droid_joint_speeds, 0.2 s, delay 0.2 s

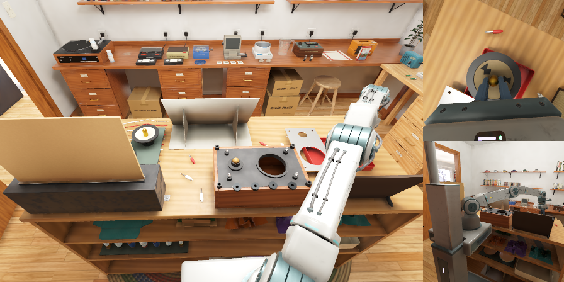R joints 36 71 -17 30 12 64 17, 627 -526 127, 14 -24 -96, -87 -48 -1, 21. Torso joints 601. Base. Head -3 45. Camera -12 145 737, 71 -4 -70, -5 -100 0

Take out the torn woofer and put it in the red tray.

[-0.01, 0.08, 0.01, 0.13, 0.01, -0.21, 0.00, 0.99, 0.000, 0.000, 0.000, 0.00, 0.00, 0.00]
